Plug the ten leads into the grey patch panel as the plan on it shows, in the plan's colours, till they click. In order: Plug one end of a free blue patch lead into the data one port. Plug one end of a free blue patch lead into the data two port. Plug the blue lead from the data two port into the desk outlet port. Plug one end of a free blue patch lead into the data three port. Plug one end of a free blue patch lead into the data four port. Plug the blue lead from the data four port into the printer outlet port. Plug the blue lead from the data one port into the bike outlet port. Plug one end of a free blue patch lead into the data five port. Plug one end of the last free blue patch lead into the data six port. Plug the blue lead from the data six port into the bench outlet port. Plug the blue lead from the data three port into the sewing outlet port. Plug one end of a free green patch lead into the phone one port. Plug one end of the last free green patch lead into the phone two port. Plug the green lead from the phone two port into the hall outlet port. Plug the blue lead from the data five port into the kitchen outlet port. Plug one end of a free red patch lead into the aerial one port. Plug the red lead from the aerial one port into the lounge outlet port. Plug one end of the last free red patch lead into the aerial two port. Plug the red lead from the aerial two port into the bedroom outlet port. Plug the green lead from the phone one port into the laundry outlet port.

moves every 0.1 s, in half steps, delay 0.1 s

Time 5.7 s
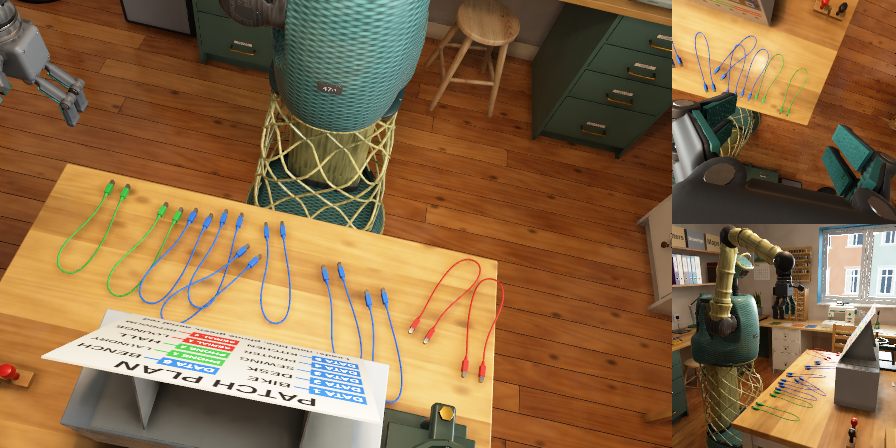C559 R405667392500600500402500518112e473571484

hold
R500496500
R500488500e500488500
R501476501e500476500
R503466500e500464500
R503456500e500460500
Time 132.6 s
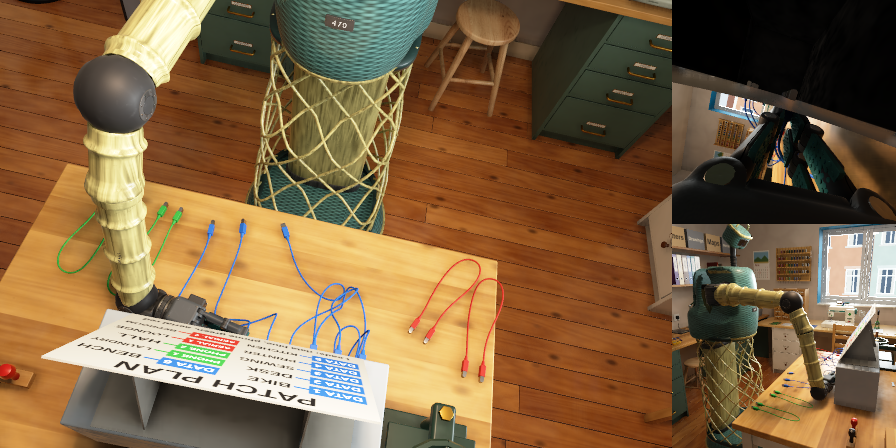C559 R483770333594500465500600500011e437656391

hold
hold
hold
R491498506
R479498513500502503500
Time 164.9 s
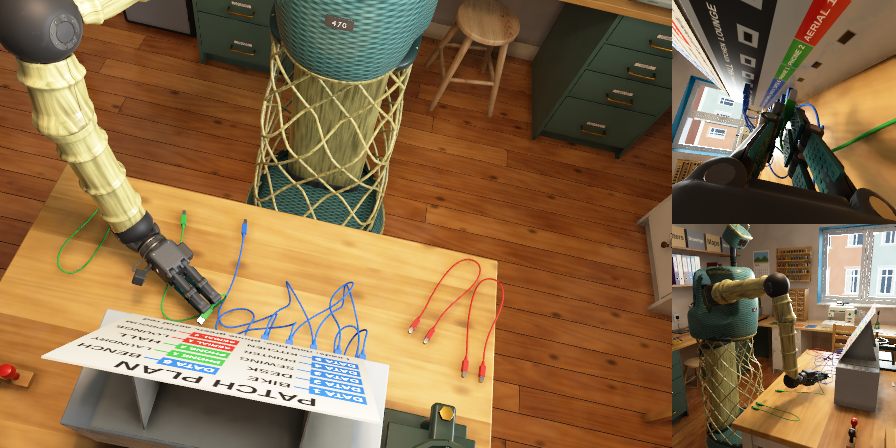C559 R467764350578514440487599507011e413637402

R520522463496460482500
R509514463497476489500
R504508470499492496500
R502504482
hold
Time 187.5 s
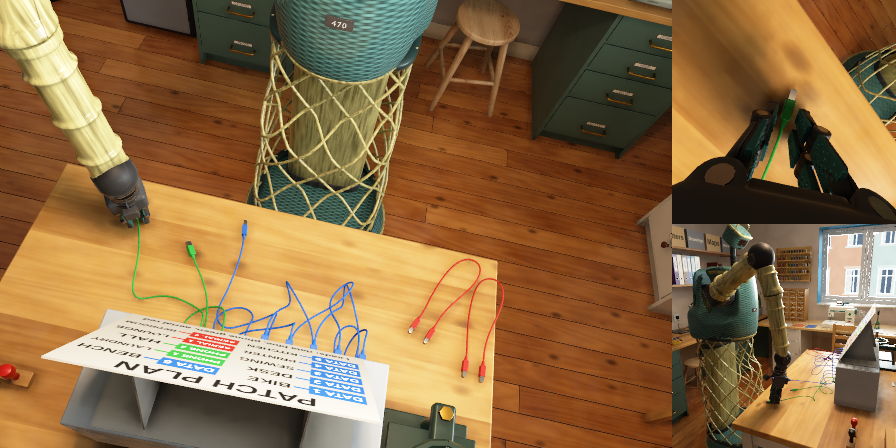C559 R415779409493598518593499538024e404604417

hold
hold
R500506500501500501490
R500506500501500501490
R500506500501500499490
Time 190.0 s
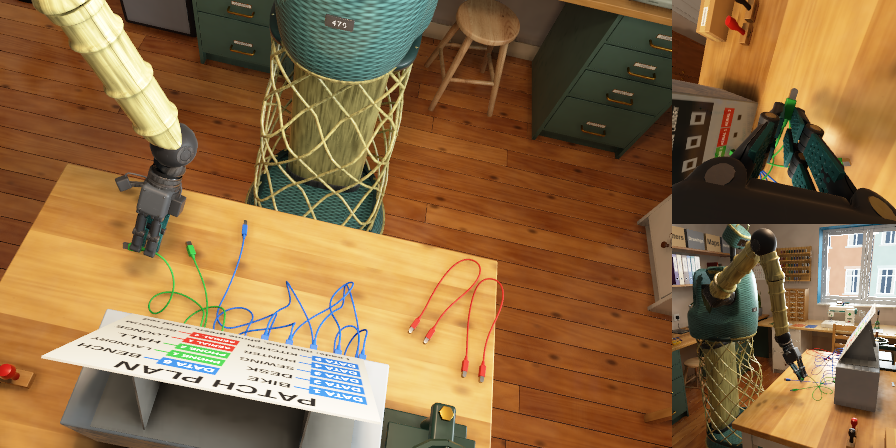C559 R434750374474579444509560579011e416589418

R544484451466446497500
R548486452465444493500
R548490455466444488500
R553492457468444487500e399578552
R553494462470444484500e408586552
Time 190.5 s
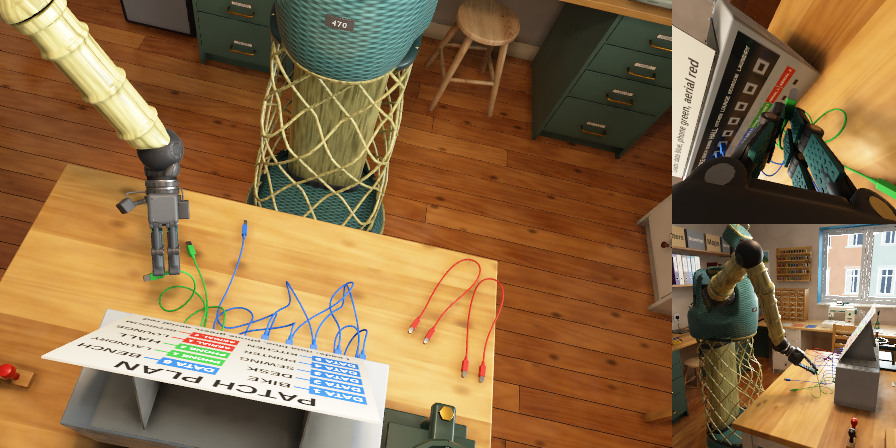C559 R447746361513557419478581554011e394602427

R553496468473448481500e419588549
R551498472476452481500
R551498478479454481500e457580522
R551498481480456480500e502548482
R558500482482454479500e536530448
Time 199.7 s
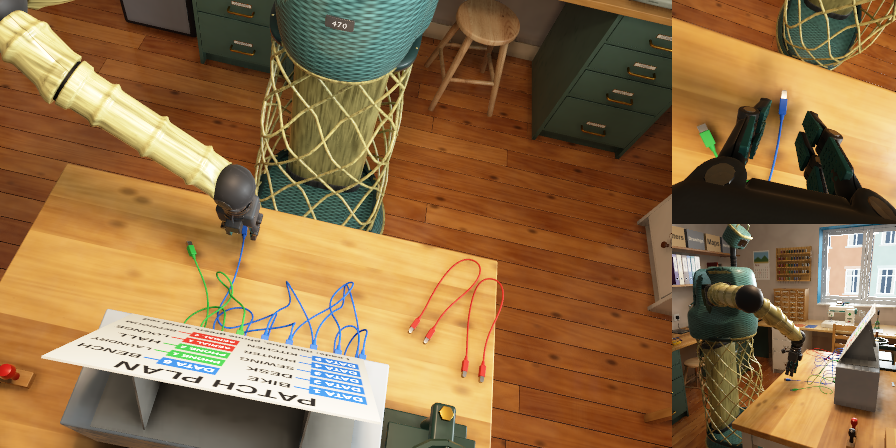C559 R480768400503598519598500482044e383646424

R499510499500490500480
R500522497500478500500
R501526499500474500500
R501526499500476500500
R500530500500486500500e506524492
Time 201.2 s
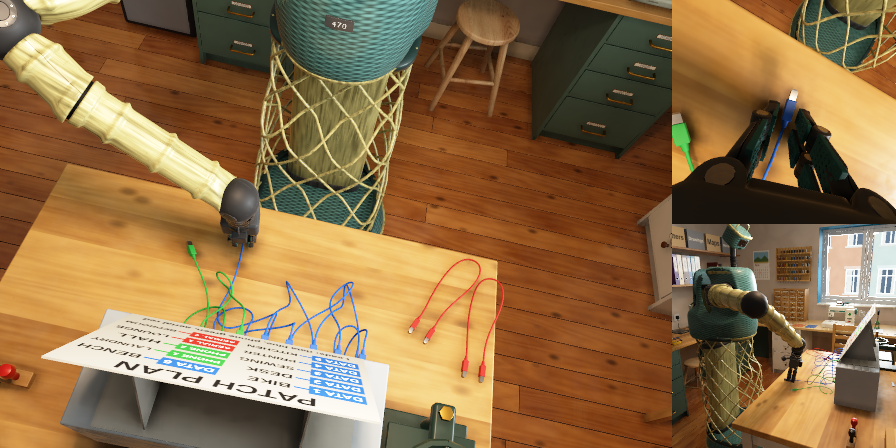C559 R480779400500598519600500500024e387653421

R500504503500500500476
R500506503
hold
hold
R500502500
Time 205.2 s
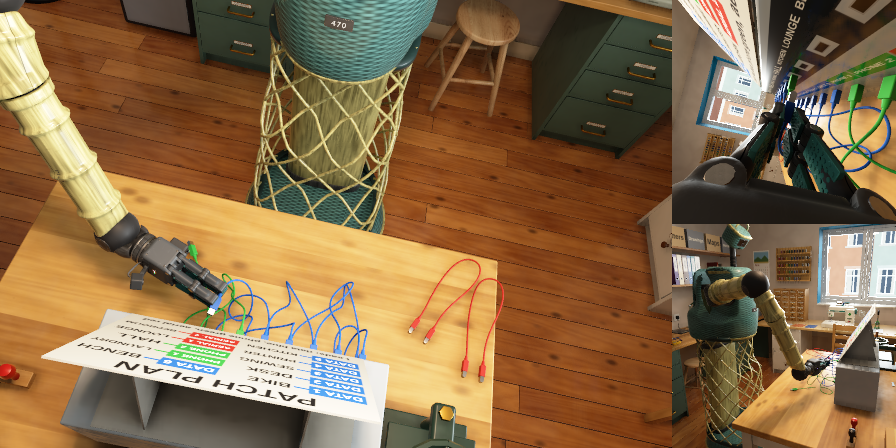C559 R470746347589507454494600502011e390632419

R506508466497480489500
R504506473
R503504483
hold
hold
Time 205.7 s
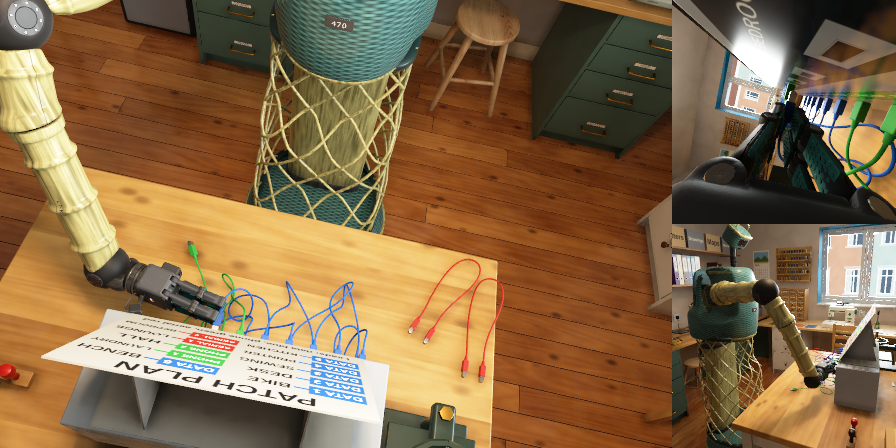C559 R471747340594500466500600500011e398640412

hold
R499498493
R497498486
R499500484
R500500486e500504500
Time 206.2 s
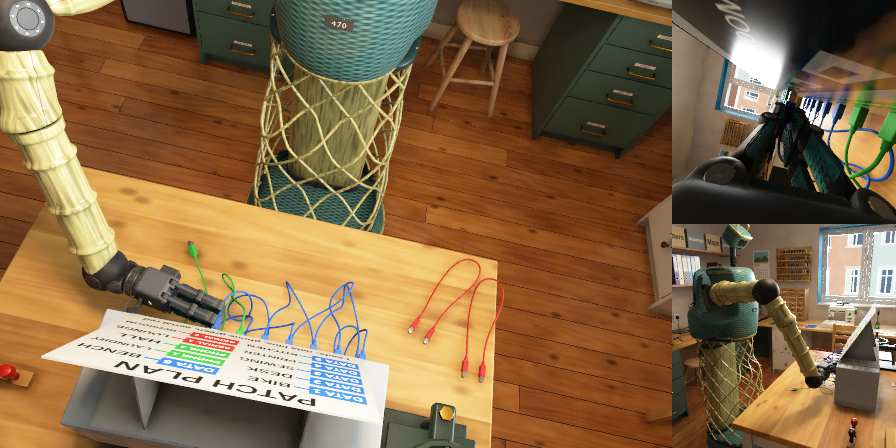C559 R471747338594500466500600500011e399640411

R500500489
R499500490
hold
hold
hold
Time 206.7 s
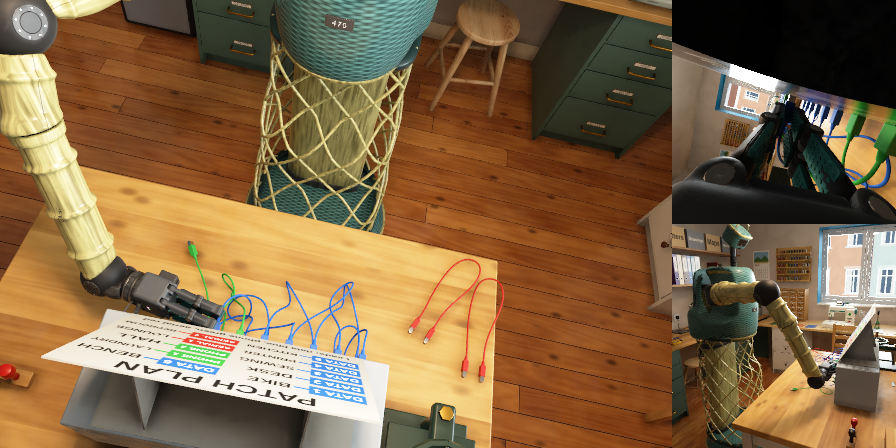C559 R471747336594500466500600500011e399642411

hold
R500500492
R499500484
R497500480
R497500480
R497500486
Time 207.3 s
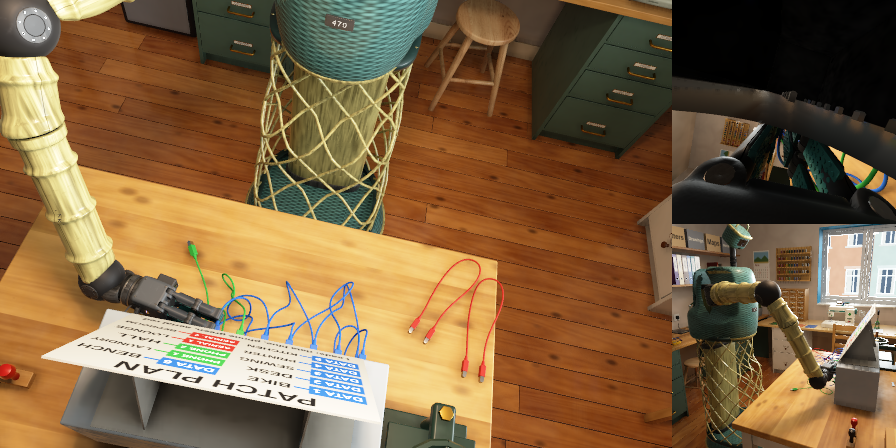C559 R470747334594500467500600500011e401642410

R499500487
R500500494
R501500501
hold
hold
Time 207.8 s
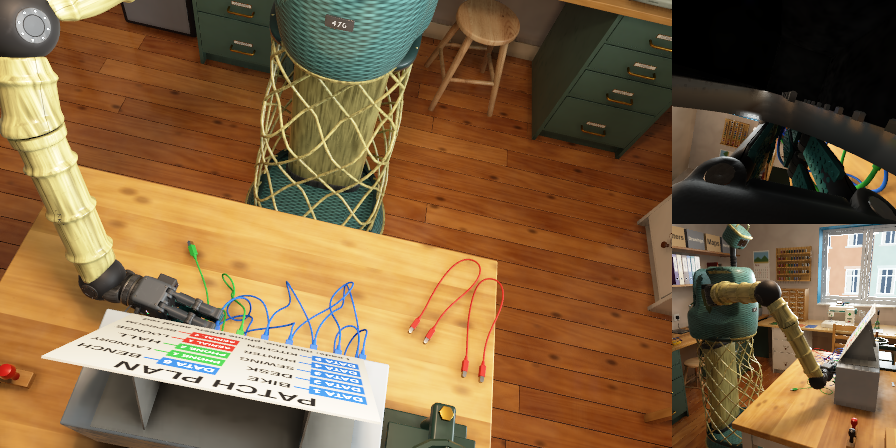C559 R471747334594500466500600500011e400642410

R501500501501500501519
hold
R501500501500500500500
hold
R499498501
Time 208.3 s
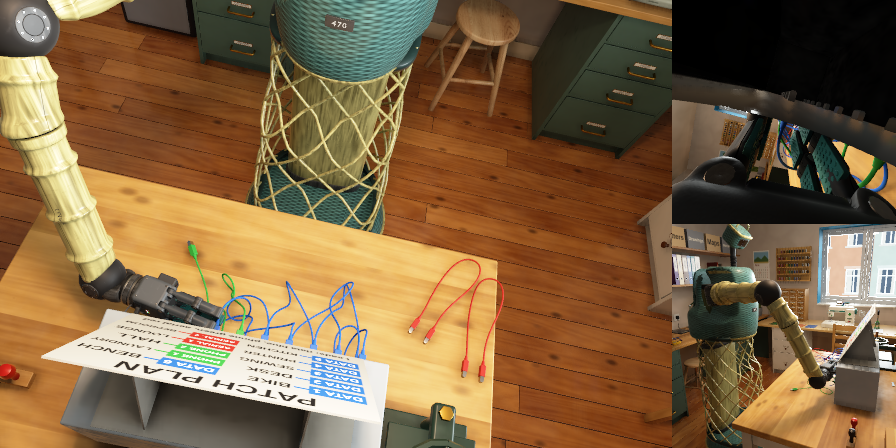C559 R471747334594500466500600500030e400642410

R487498507
R474498514501500501500
R457494525504502507500e474472522
R447488532507502516500e471450528
R459470529510502518500e481426527
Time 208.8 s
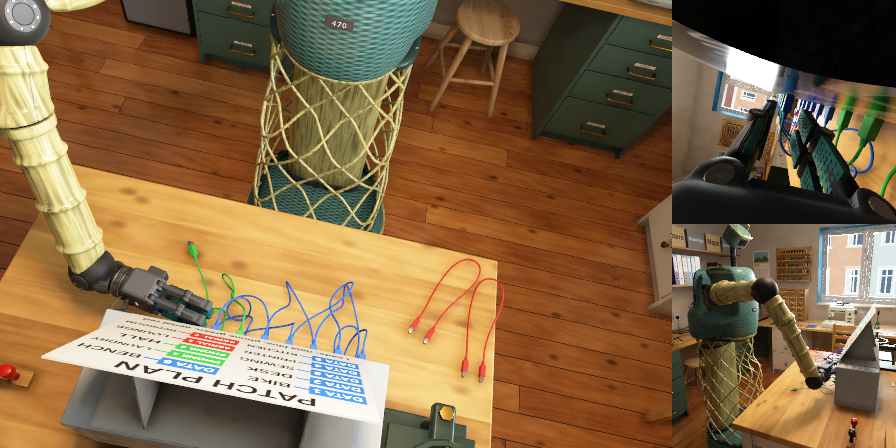C559 R463747338593504465496600503030e397639412

R486452523511504520500e498406521
R524448516513504521500e513400516
R556454515515504527500
R588472518518508536500
R614484522524512544500
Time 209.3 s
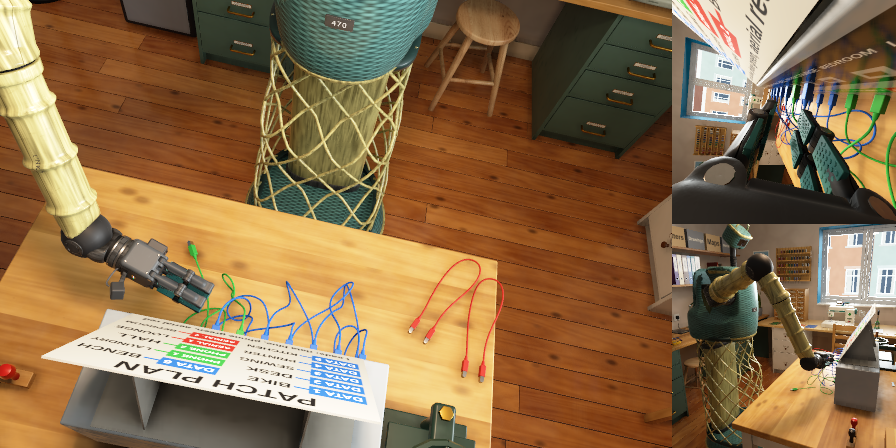C559 R467736344588528462476596515030e398615417

R630494527528514548500e616386478
R624498526526512550500e623400480
R578502519518508533500e561450493
Re484498510
R494502500501500501500e445524518
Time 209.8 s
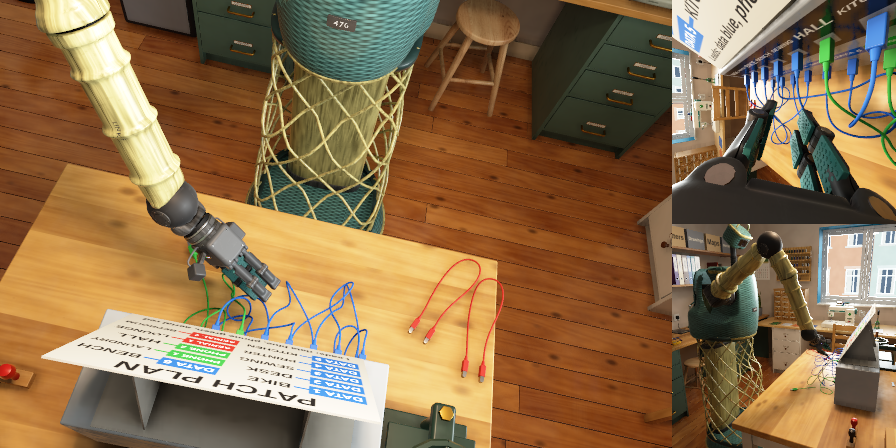C559 R494735349568564463447577537030e419592414

R492500500e440528519
Re443530519
Re448530518
Re452532517
Re453532518
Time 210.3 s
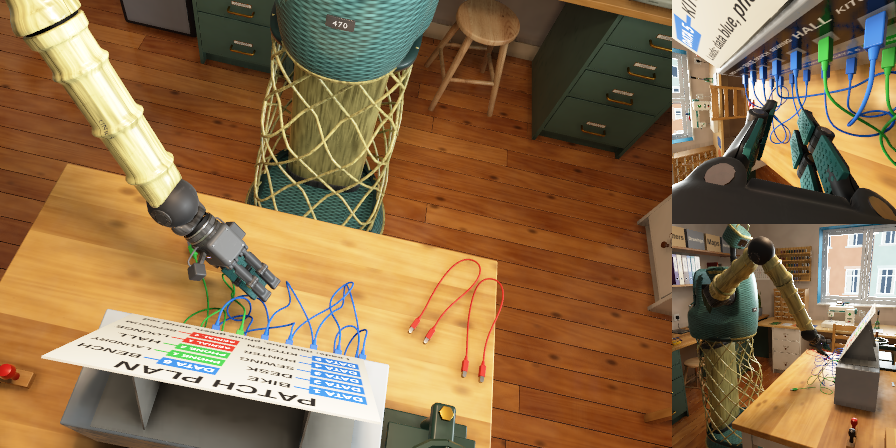C559 R494735349568564464447577536030e405600419

Re457532517
Re462530515
Re466528514
Re472526511
R523502503504504510514e492516500
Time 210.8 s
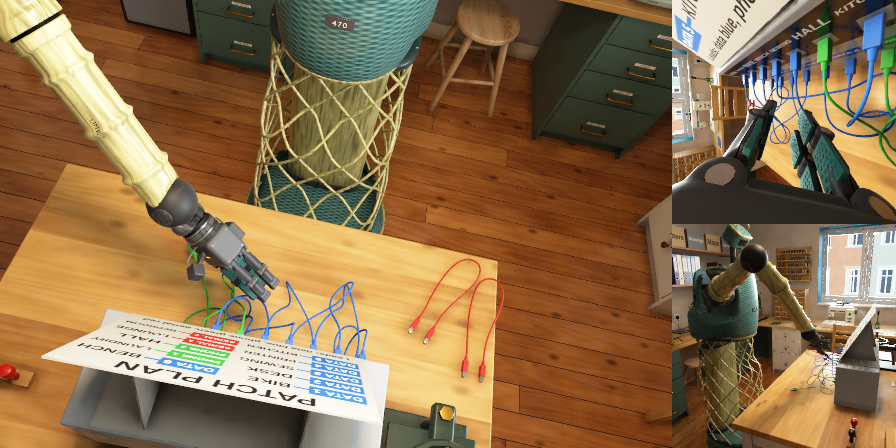C559 R494735349568564464447577536030e397606422

R568504512514510528500e524508476
R603506522522514543500e570492448
R619508521522518548500e604492429
R623516525522516551500e617516419
R609522525519516545500e607542423
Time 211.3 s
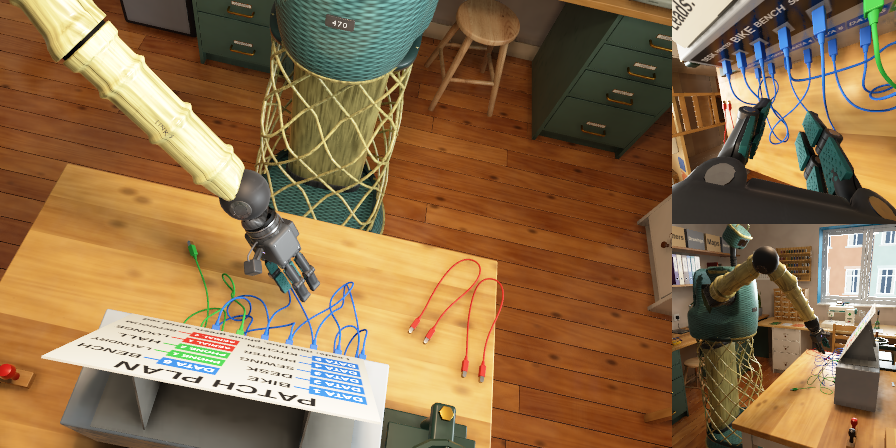C559 R518738354536589470431546555044e414609409

R593528521517514540500e601562429
R588532518515514535500e618548434
R592540519515514535500e648526439
R595546519512512535500e664520448
R585548518510510530500e652526460
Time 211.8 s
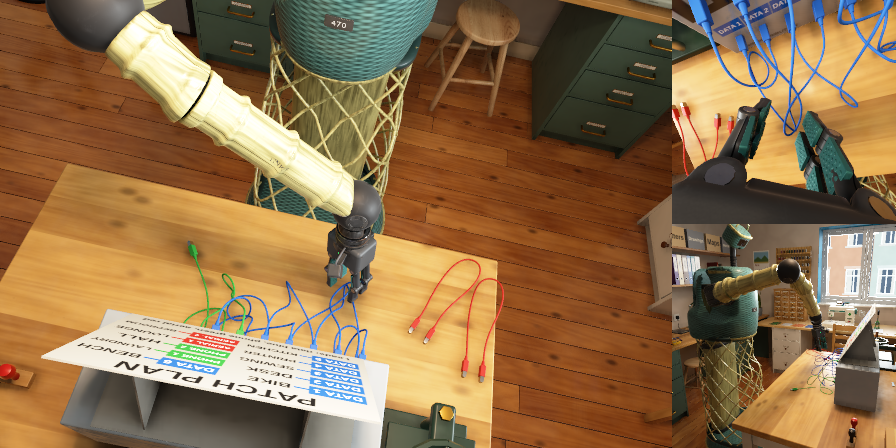C559 R540746358503598481428515568044e439618395

R566542516507508524500e623528474
R541530510504506516500
R524522507503504509500
R511512503
hold
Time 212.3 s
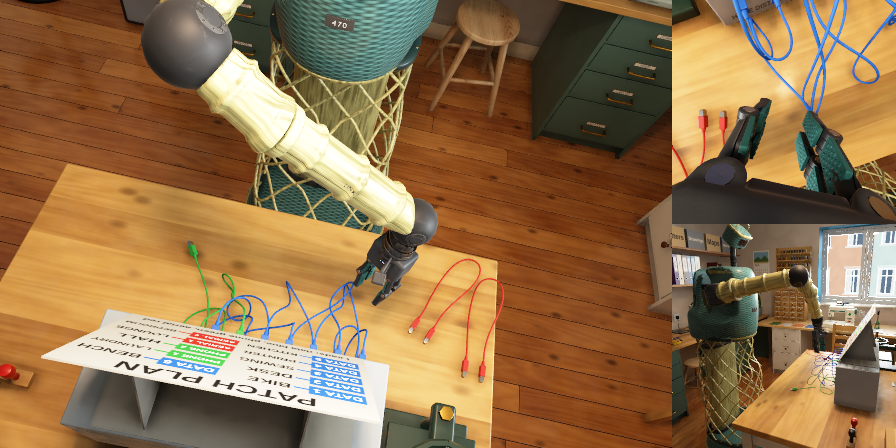C559 R554755361486598487432500573044e468625388

hold
hold
R500498500 B502500504
B509500517
B518501535
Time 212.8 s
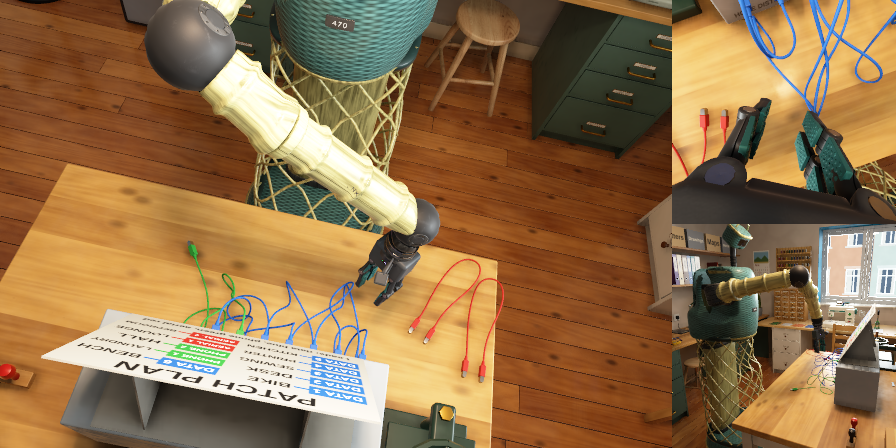C559 R557755361487598486430500571044e471625385

R504504496 B525501549
B528501553
R503500500 B526501549
B519501538
B510500521
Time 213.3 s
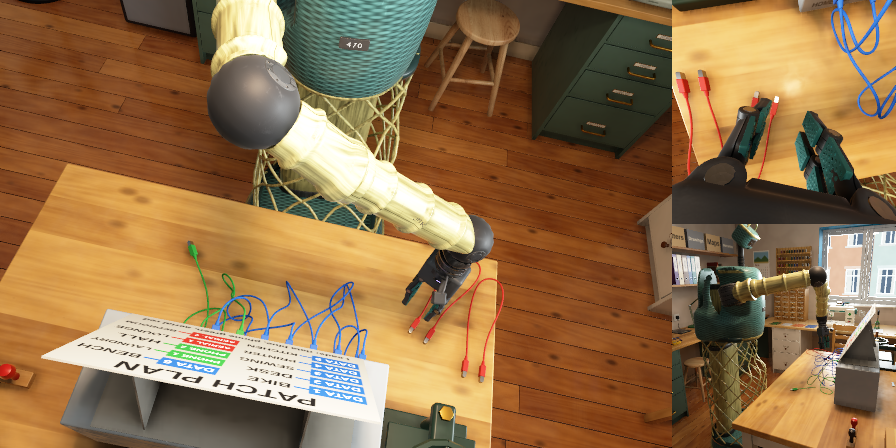C559 R584755354489598485419500558044e495625363

R497498503
R494498503
hold
hold
hold
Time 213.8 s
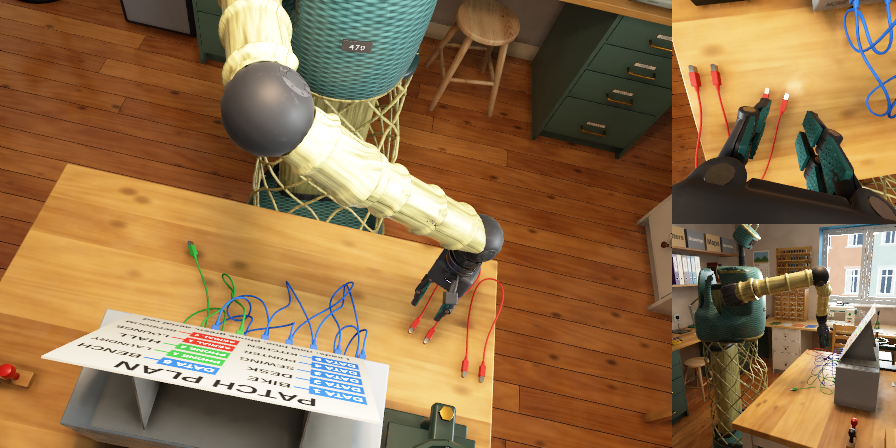C559 R585755354489598484418500557044e496625362

hold
hold
hold
R501500499
R500502500500500500480
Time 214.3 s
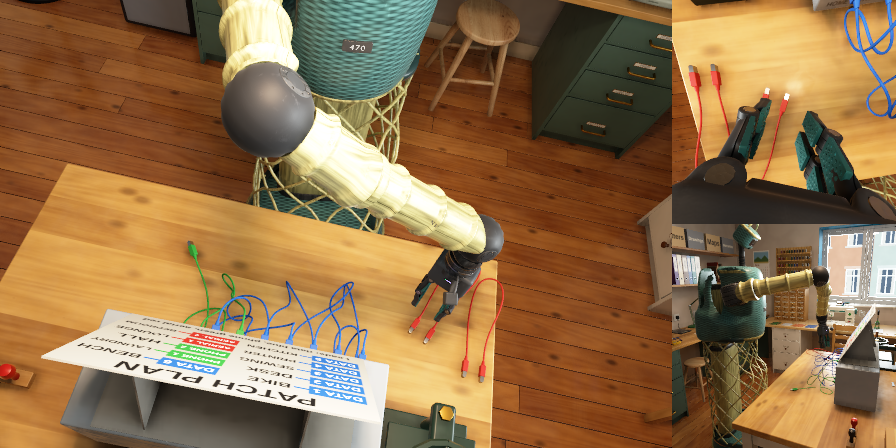C559 R585755354489598484418500557044e496625362

R500518503
R500540503
R501554501e518540496
R503558500500502500500e511546494
R501556501
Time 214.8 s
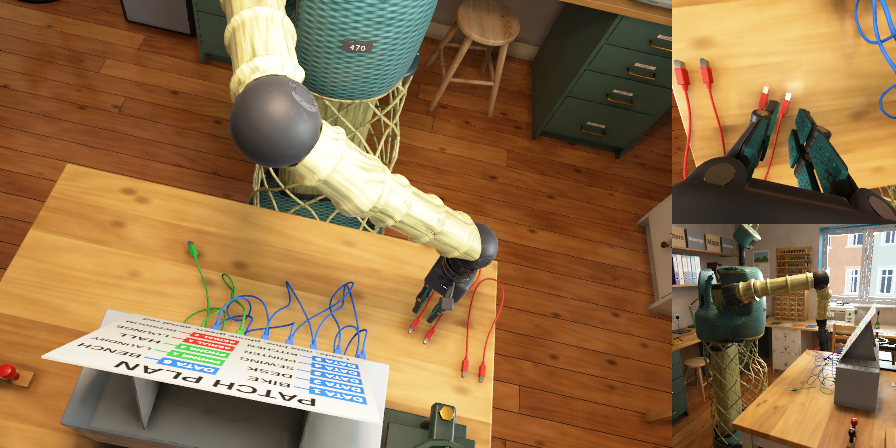C559 R585764354489598485418500558024e498630362

R503554503
R501550501
R501546501e510534499
R500534500e504528499
R497522500e501520499
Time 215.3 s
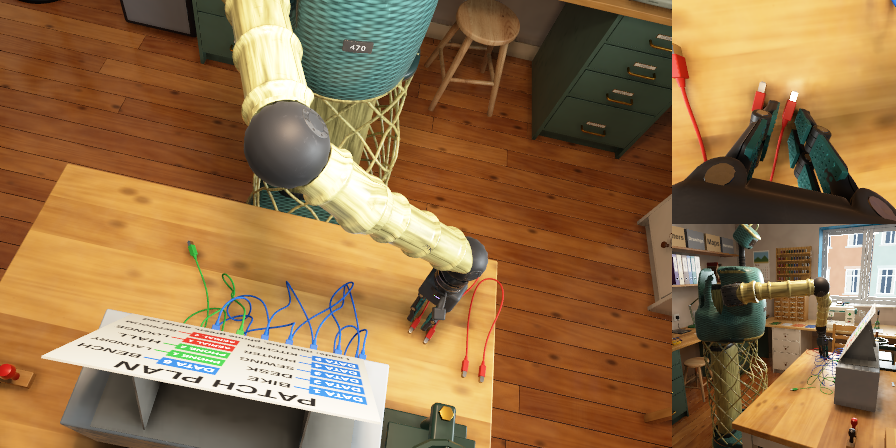C559 R586779354489598485419500558024e502641361

R499510501
hold
hold
R500506500500500500490
R500506500500500500490
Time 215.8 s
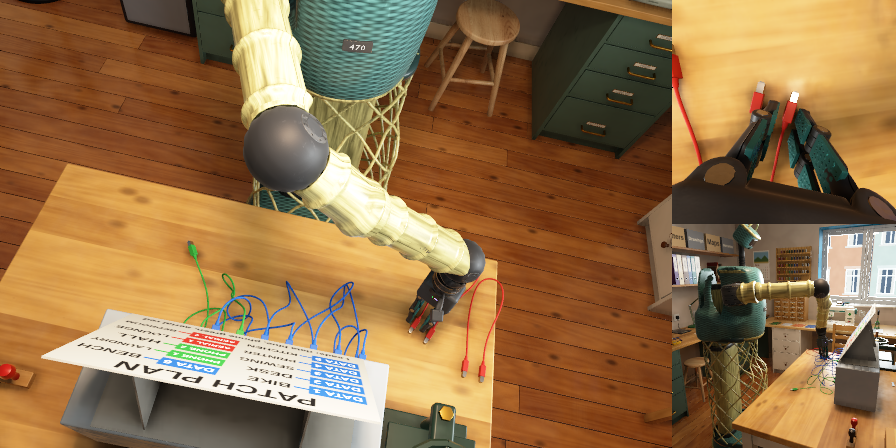C559 R586779354489598485419500558019e502642361

R500506500500500500481
hold
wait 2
R500498500
R500480500
R500450500500496497500
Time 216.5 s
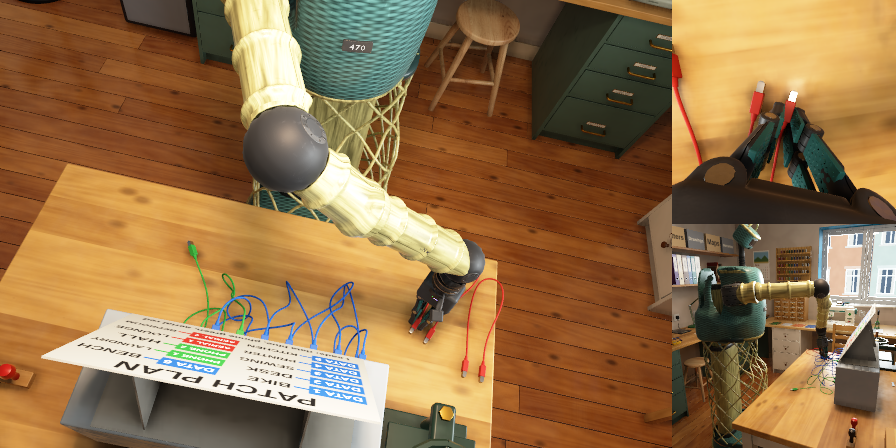C559 R586779354489598485419500558011e502642361

R500410500497488489500e455434500
R501378501496482476500e419412501
R503358500495476466500e388412503
R504348499495470458500e366418509
R503348500493468450500e353436516
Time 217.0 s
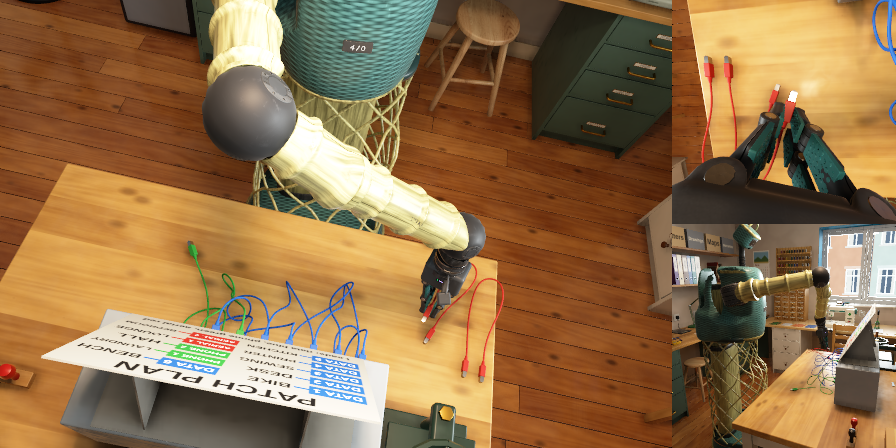C559 R586754354507598481413515547011e487624362

R504346501492468446500e339458521
R504344501489468441500
R501346501489466435500
R500344503486464429500
R499350504485464431500
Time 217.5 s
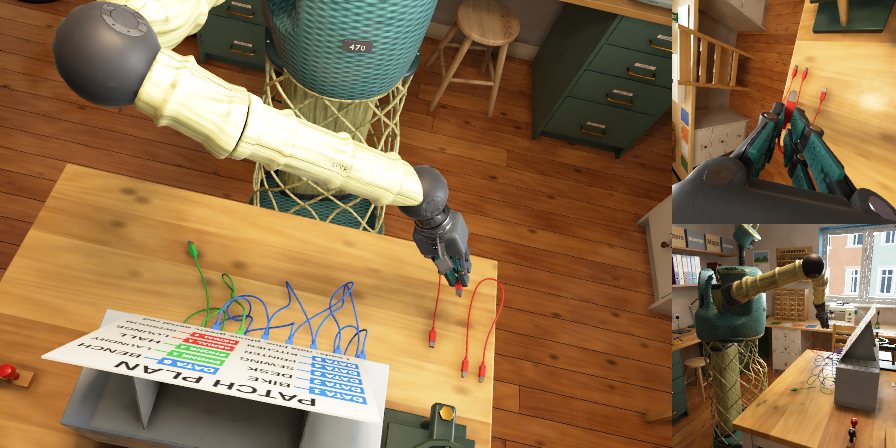C559 R587713354558579482423561518011e446613368

R496370504485468436500
R496382504486472440500
R490382507488472439500e459466532
R482368513488472433500e450496526
R464364518493474431500e445528521
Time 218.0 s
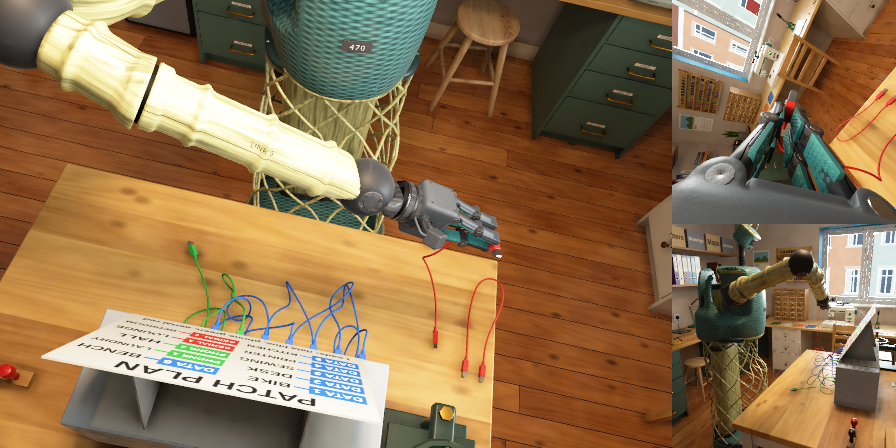C559 R585677356595532496468594491011e422610378

R448368521501480429500
R429392531506486432500
R408424540510492434500e409616528
R386456544513498439500e401624542
R370480541519504448500e399608560
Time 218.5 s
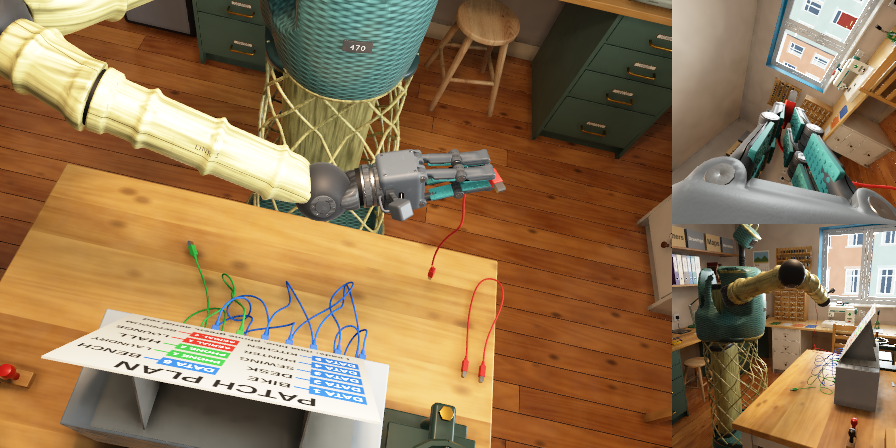C559 R570647364596474510527596490011e403625385

R363500537523506461500e396578580
R363514534523510478500e396556602
R370536530521514493500e390538622
R382566523520518506500e401534628
R397598512518520516500e418530622
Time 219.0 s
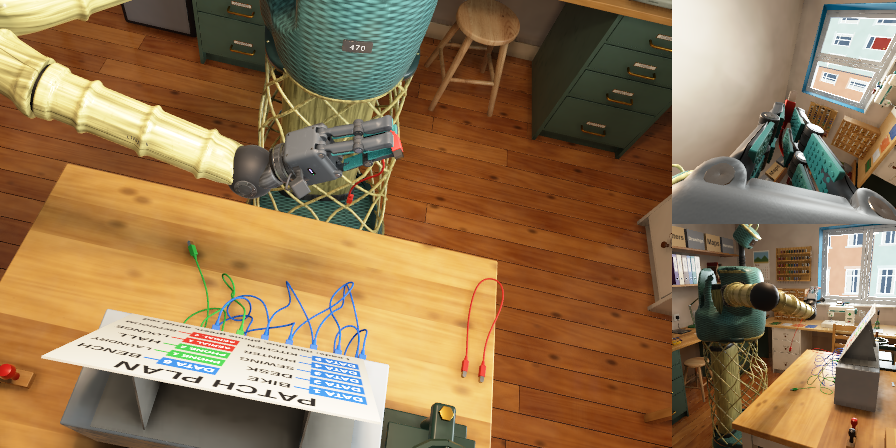C559 R534648373585448494553585503011e374644410

R415622499515520521500e435530606
R428632487511518526500e455524583
R434638478507516527500e467520566
R434636475504514530500e476516555
R431636473501512533500e477510551
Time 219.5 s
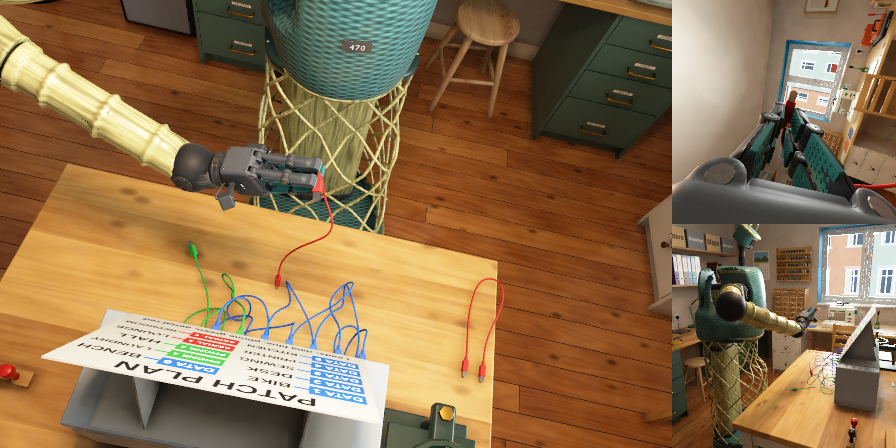C559 R511679373590465473537593505011e359652435

R427630471498510535500
R425630473497506537500
R421628474497504534500
R415624474497502528500e494506517
R410620474498502518500
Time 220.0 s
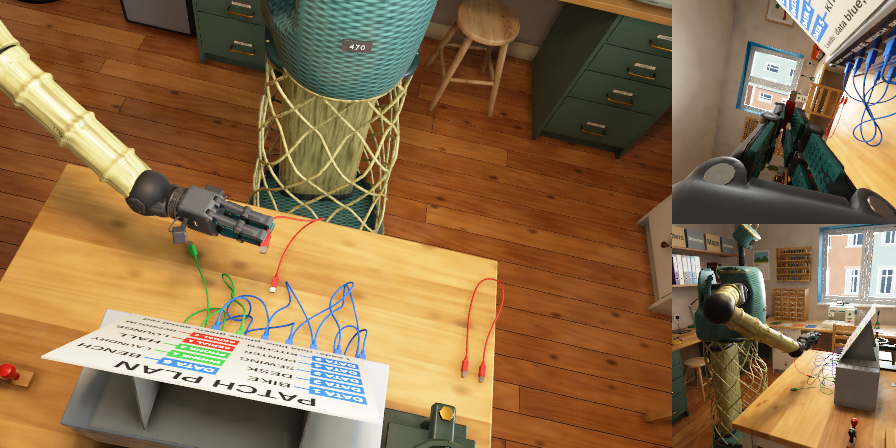C559 R490715366594493466508600501011e355653445

R408616475
R408616475500500503500e512522472
R408614472e517530461
R410610471e522534454
R413606465e526542449
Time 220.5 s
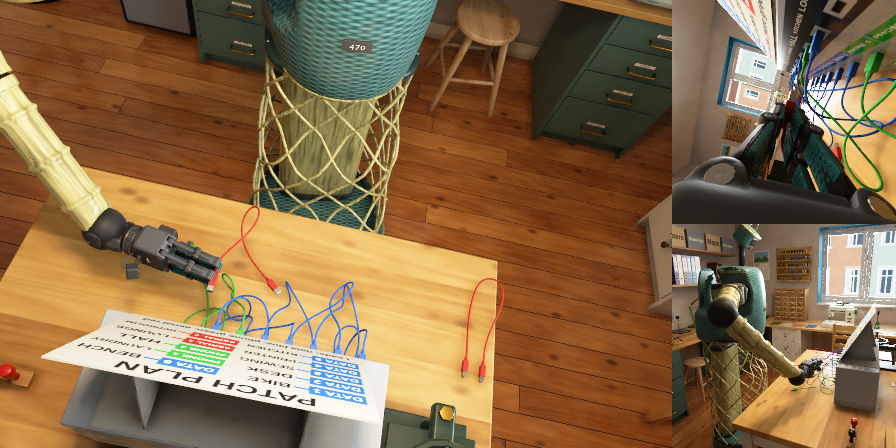C559 R464747359594500466500600500011e357658440

R430590457
R457568447
R481542446
R498520455
R504506470
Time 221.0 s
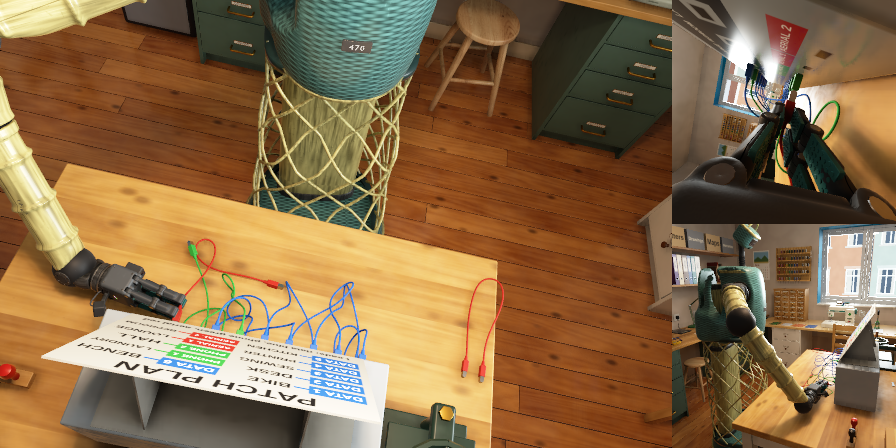C559 R447770346594500467500600500011e366668424

hold
hold
hold
hold
R503498500
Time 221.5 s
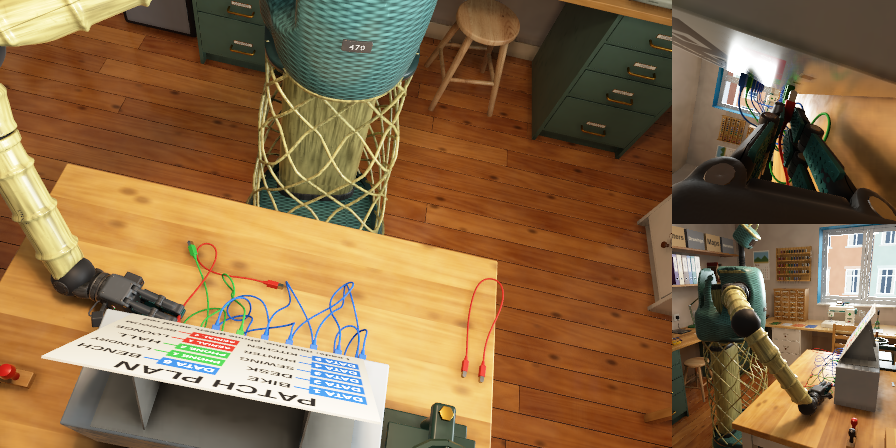C559 R448770344594501466500600500011e367668423

hold
R503498500
R503498500
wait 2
R499500496e499506504
R496500490
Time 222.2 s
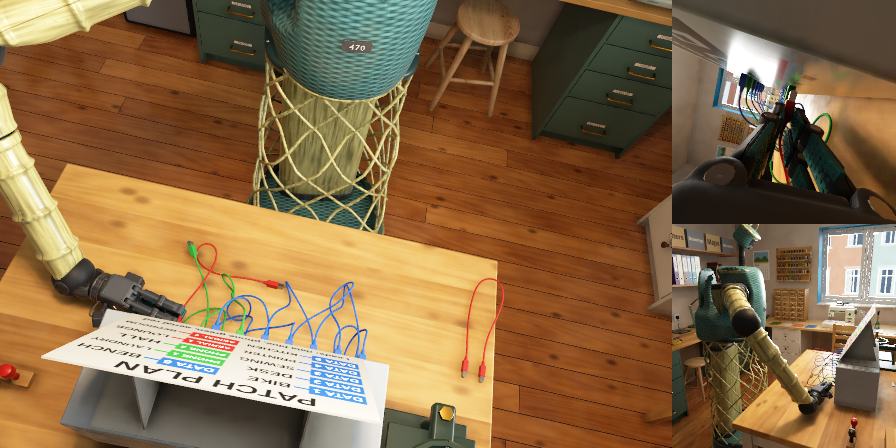C559 R448770344594500466500600500011e367668422

R496500487
R499500487
R500500489
R500498489
hold
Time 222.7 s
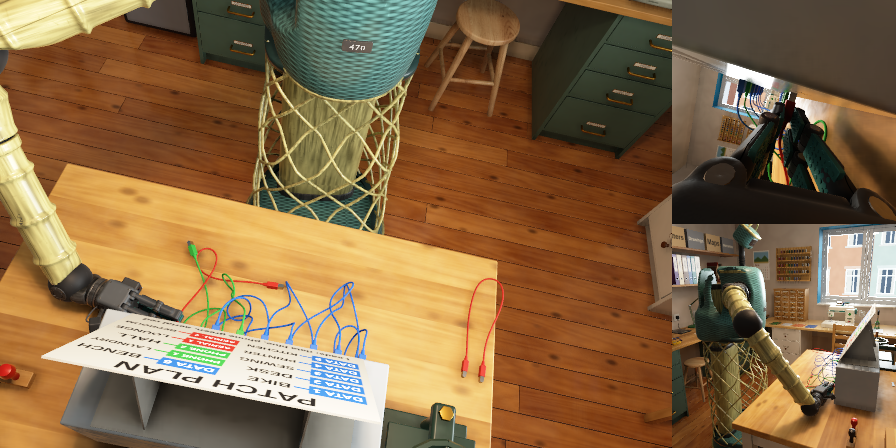C559 R447770341594500466500600500011e368669421

hold
hold
hold
R500498492
R499498484
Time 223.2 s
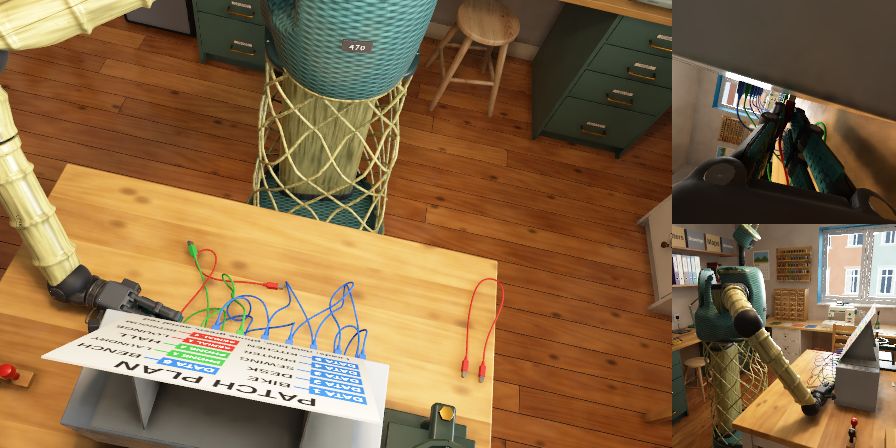C559 R447770340594500466500600500011e368669421

R499498482
R500498480
R500498486
hold
R501498496
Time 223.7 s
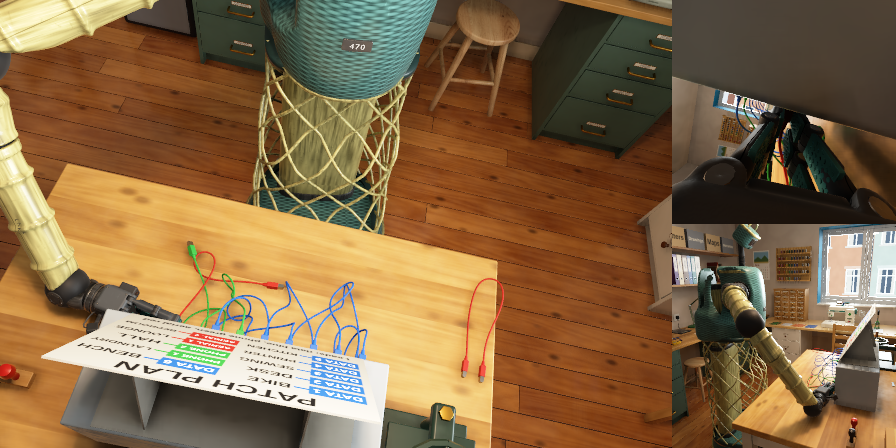C559 R447770338594500467500600500011e369669419

R501498501
R503498503
hold
hold
R503498500500500500519
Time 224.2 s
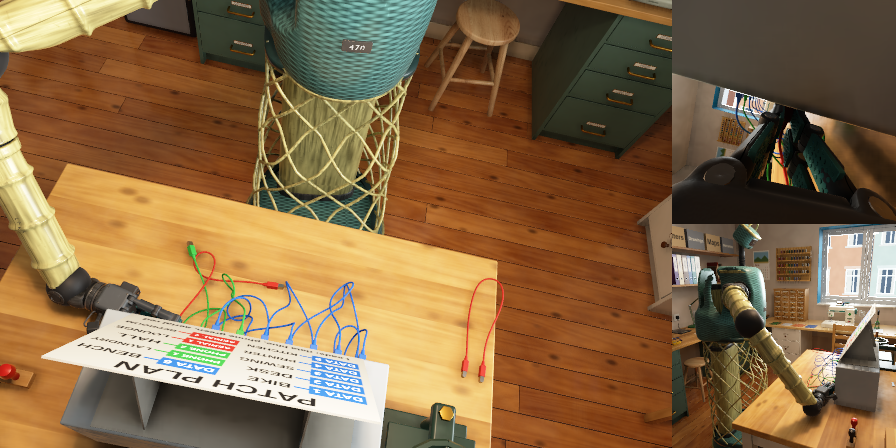C559 R447770338594501466500600500011e369669420

hold
hold
R501500501
R494500506
R483500511
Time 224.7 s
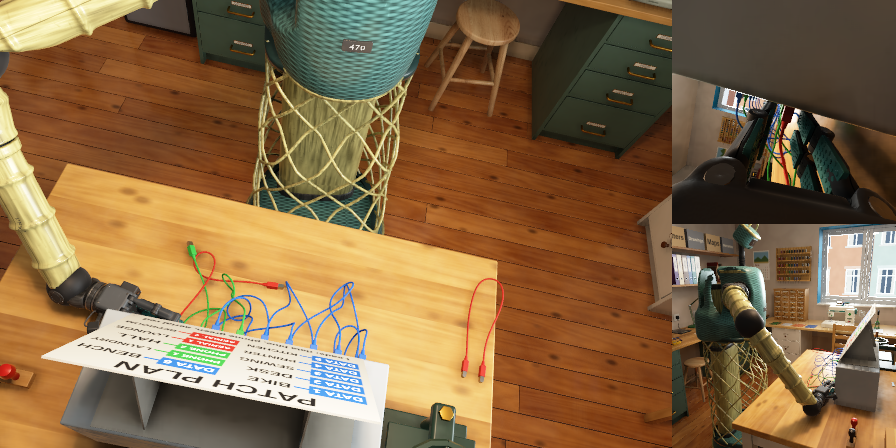C559 R447770338594500466500600500030e369669420

R469496520e484498524
R453492529e477494537
R450478532
R464458527
R491444520493506499500
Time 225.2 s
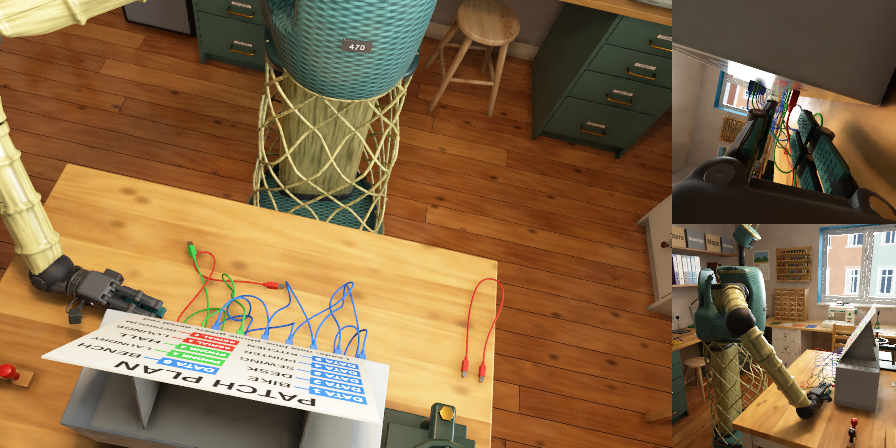C559 R436767345594501465500600500030e364666427

R515440516483516497500
R532444516476530498500e468500570
R539454514470542501500e471514573
R541466516470548507500
R541474513477546514500
